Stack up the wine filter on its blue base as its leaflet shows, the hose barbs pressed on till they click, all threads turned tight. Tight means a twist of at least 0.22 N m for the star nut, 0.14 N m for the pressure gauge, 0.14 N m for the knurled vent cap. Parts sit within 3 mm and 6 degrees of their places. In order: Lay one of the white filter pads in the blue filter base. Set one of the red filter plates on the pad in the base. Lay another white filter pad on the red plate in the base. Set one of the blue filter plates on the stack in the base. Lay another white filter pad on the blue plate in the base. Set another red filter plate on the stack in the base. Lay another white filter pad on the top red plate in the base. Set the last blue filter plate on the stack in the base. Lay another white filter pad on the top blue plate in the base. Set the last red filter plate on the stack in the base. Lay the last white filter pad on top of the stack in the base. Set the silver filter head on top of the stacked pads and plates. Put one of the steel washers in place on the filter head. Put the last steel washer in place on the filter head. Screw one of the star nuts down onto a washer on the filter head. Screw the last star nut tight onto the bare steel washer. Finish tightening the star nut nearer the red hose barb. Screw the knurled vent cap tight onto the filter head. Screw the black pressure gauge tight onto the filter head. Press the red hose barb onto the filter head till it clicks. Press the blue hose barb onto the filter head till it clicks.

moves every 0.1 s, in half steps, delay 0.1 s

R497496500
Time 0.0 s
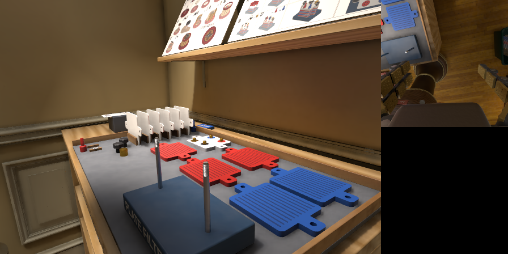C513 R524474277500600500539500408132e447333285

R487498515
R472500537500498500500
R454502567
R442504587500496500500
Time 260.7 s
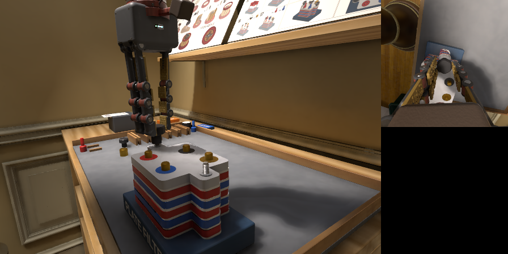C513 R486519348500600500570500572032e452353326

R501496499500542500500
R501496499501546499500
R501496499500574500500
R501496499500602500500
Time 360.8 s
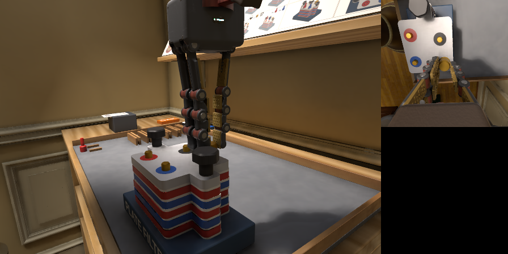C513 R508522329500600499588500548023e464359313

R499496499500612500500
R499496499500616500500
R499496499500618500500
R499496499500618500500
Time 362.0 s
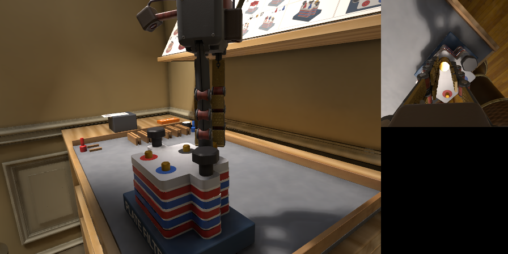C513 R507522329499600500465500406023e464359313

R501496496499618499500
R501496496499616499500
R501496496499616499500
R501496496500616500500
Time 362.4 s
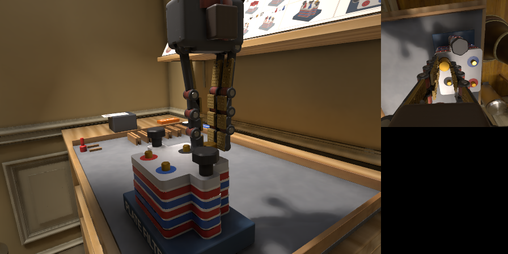C513 R508522329500600500404500472023e464359313

R501496496499616499500
R500496494499616499500
R500496494499616499500
R498496496500606500500
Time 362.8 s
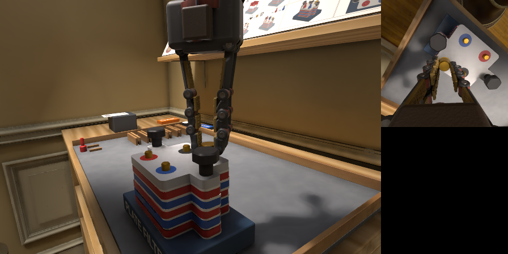C513 R508522329500600500410500543023e464359313

R498496496500566500500
R498496496500526500500
hold
hold
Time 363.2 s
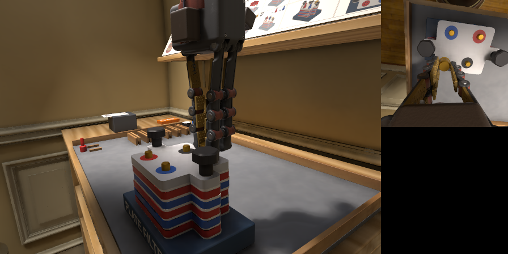C513 R508522329500600501434500575023e464359313

R498496496500500500510
R498496496500500500507
hold
hold
hold
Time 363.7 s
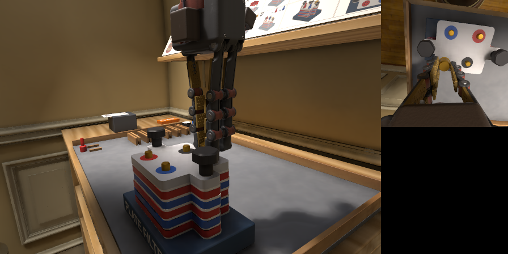C513 R508522329500600501434500575023e464359313

hold
R497498497500488500500
R499498499500448500500
R499498499500408500500
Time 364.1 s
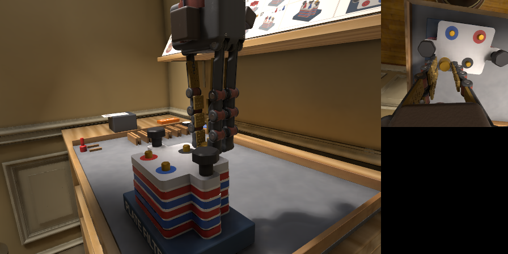C513 R508522329500600501432500573030e464359313

R497498497500388500500
R497498497500384500500
R498496496500384500500
R500496497500384500500
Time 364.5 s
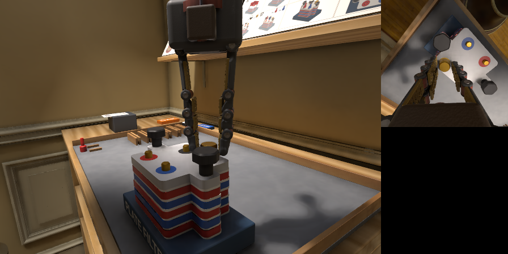C513 R508522329500600500401500511030e464359313

R497496497500384500500
R499498499500382500500
R499498499501382501500
R500498497501384501500
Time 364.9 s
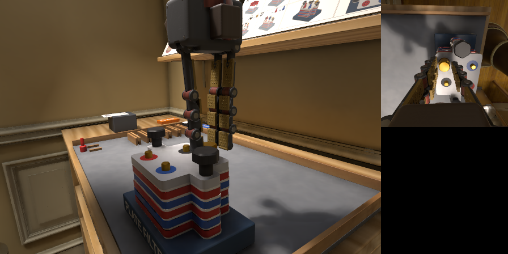C513 R508522329500600500432500426030e464359313

R498496496500384500500
R498496496501384499500
R499496499500384500500
R500498497500384500500
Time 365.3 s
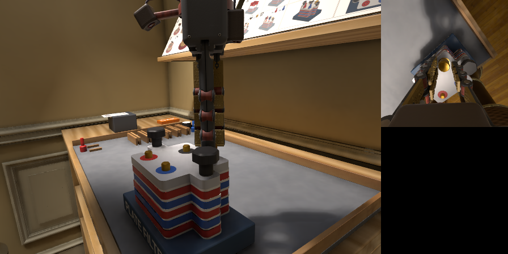C513 R508522328500600500508500400030e464359313

R500498497500384500500
R500498497501384501500
R499496499501382501500
R499496499500382500500
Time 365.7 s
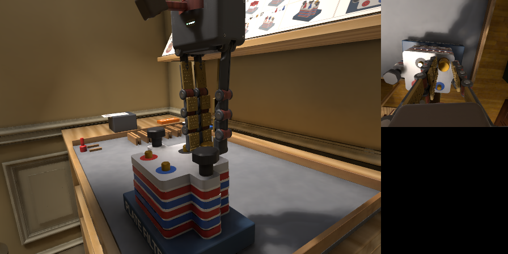C513 R508522328499600500578500438030e464359313

R499496499501384499500
R499498499501384499500
R499498499500384500500
R499498499500394500486
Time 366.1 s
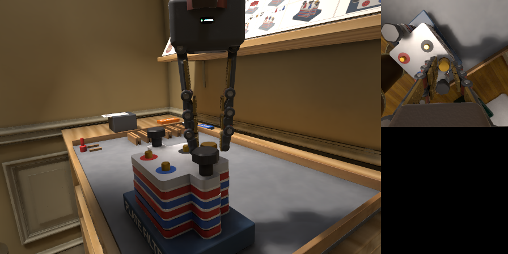C513 R508522329500600500600500505030e464359313

R499496499500434500500
R500496497500474500500
hold
hold
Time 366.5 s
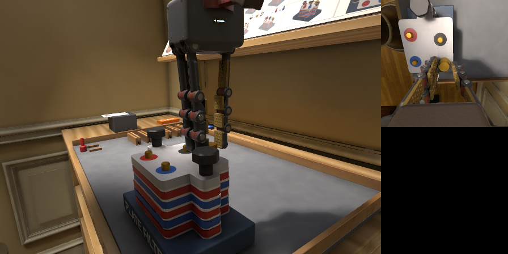C513 R508522329500600500585500553029e464359313

hold
hold
hold
hold
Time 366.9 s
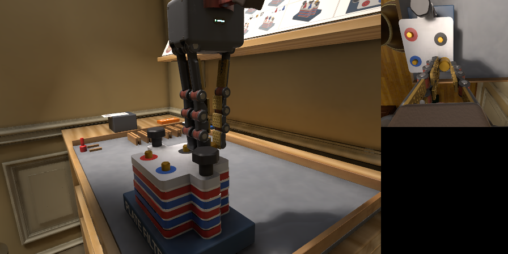C513 R508522329500600500585501553023e464359313

R499496499501500499504
R499496499501512499500
R499496499500550500500
R500496497500592500500
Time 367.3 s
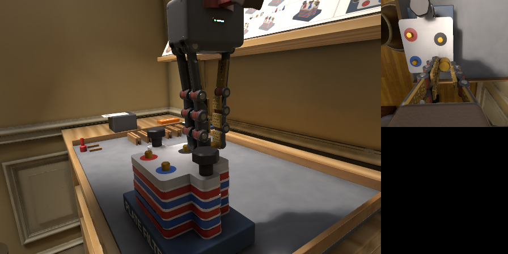C513 R508522329500600500586500551023e464359313

R500496497500612500500
R500498497500616500500
R500498497500616500500
R500498497499616499500
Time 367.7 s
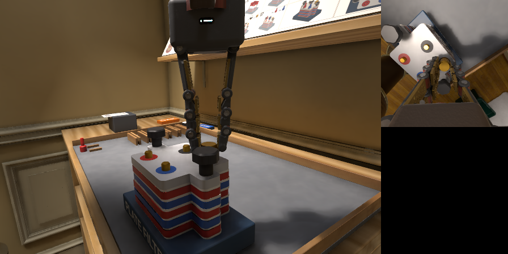C513 R508522329499600500598501482023e464359313

R500498497499616499500
R500498497500618500500
R500496497501618499500
R500496497499616499500
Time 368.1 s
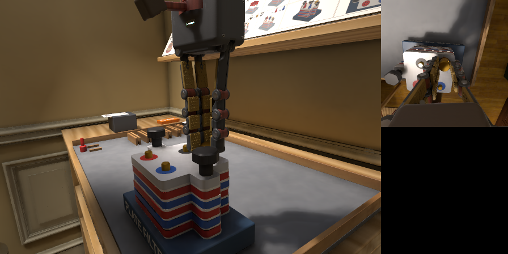C513 R508522329499600500554500416023e464359313

R500498497499616499500
R500498497500616500500
R500496497501618499500
R500496497499618499500
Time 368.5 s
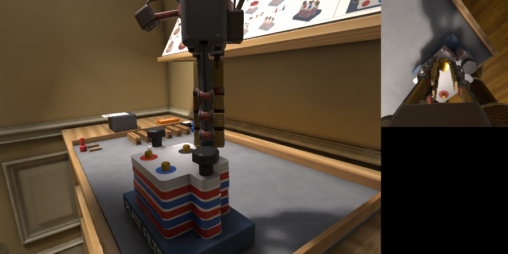C513 R508522329499600500465500406023e464359313

R500496497499616499500
R500496497499616499500
R500496497500616500500
R500496497500616500500
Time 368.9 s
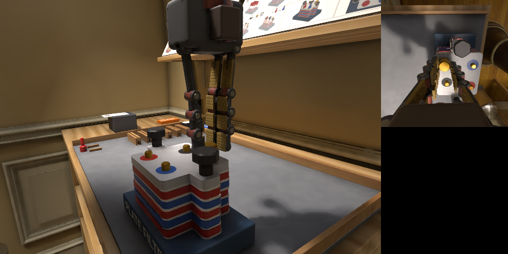C513 R508522329500600500412500453023e464359313

R500496497499616499500
R500496497499618499500
R500498497499618499500
R500498497500606500500
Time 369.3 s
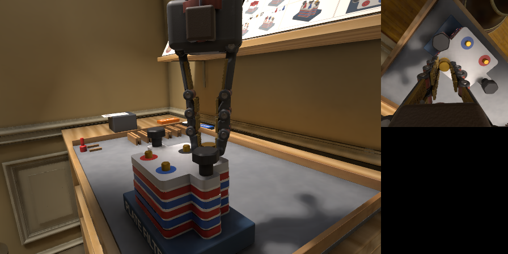C513 R508522329500600500406500533023e464359313

R500496497500566500500
hold
hold
R500496497499500499510
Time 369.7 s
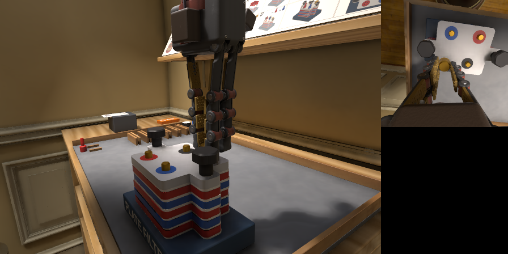C513 R508522329500600500433499575023e464359313

R500496497499500499507
hold
hold
hold
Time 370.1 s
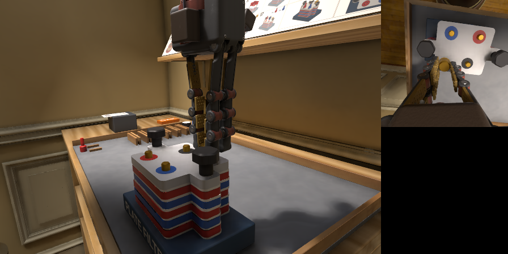C513 R508522329500600500433500575023e464359314

hold
hold
R497498497500472500500
R497498497500426500500
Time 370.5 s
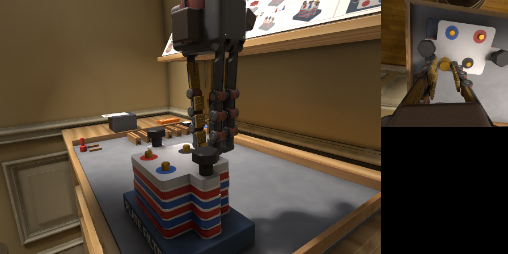C513 R508522329500600500433500575030e464359314

R497498497501394501500
R497498497501384501500
R498496496503384500500
R500496497501384499500
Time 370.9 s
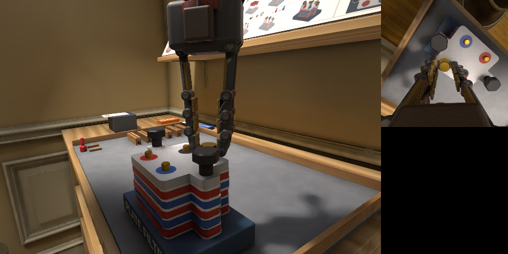C513 R508522329500600500402500520030e464359313

R500496497500384500500
R499498499500384500500
R499498499500384500500
R497498497500384500500
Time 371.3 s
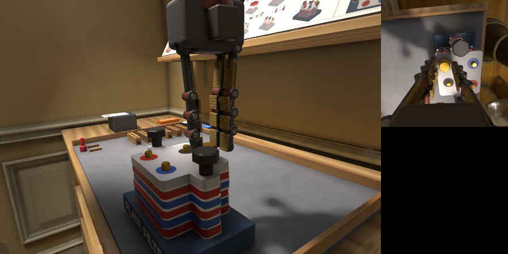C513 R508522329500600500418500442030e464359313

R498496496500382500500
R498496496501382501500
R500496497501384501500
R499498499500384500500
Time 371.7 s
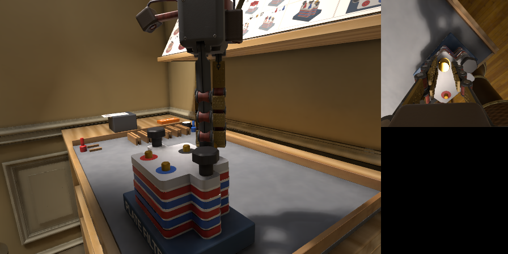C513 R508522328500600500488500401030e464359313

R499498499500384500500
R499498499500384500500
R500496497500384500500
R500496497501382499500
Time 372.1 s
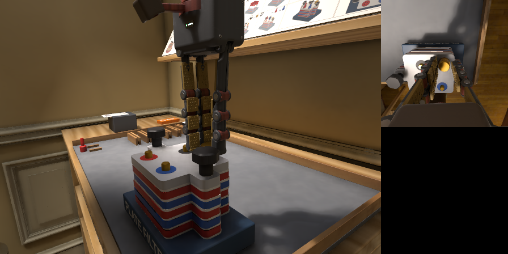C513 R508522329500600500564500423030e464359313

R499496499501384501500
R499498499500384500500
R499498499500384500500
R499498499500384500486
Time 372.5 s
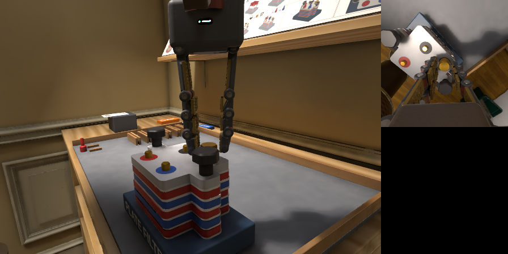C513 R508522329500600500600500495030e464359313

R499496499500412500500
R500496497501456499500
hold
hold
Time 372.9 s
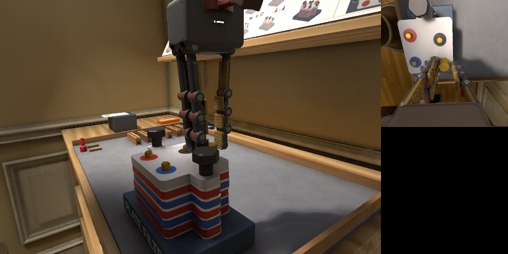C513 R508522329500600500585500553030e464359314

hold
hold
hold
hold
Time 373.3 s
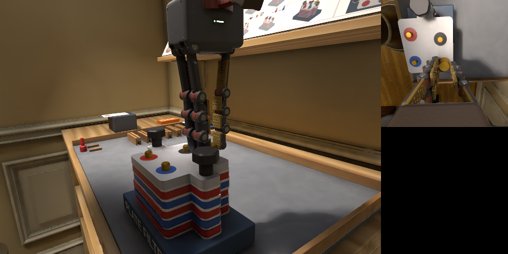C513 R508522328500600500585500553023e464359313

R499498499500530500504
R499498499500578500500
R499498499500614500500
R499498499500624500500
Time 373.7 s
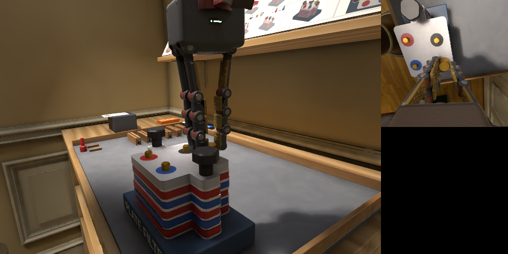C513 R508522328500600500595500531023e464359313

R499498499500626500500
R499498499500626500500
R500498500500626500500
R501498499500626500500
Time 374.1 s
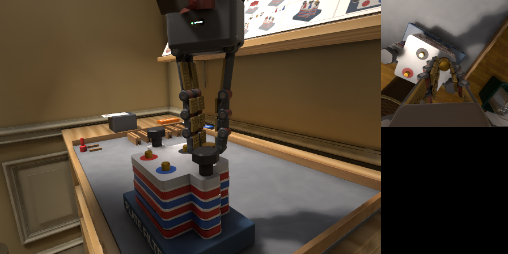C513 R508522328500600499584500446023e464359313

R501498499501626499500
R501498499501626499500
R501498499500626497500
R501498499499626499500
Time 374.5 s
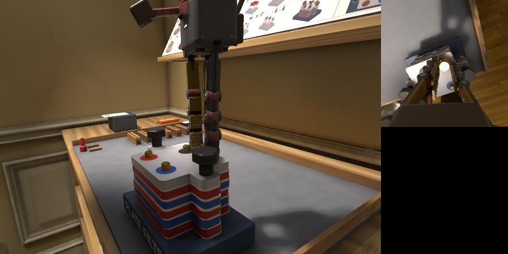C513 R507522329499600500511500401023e464359313

R500498497500626500500
R501498496500626500500
R501498496499626499500
R501498496499626499500
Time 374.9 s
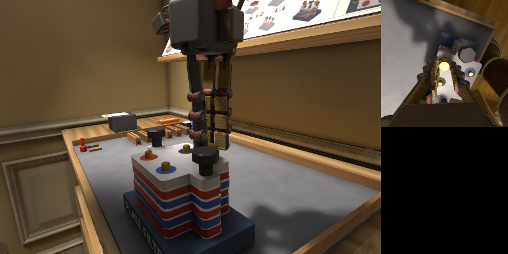C513 R507522329499600500430500429023e464359313

R501498496499626499500
R500498494499626499500
R500498494499626499500
R498498496499626499500
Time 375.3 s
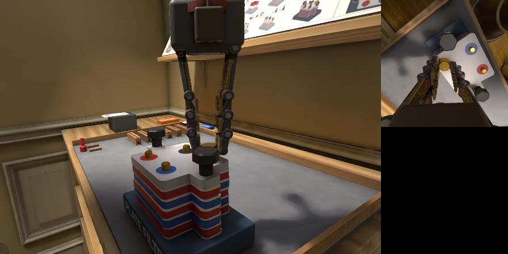C513 R508522329500600500400500510023e464359313

R498498496500602500500
R498498496500562500500
R498498496499528499500
hold
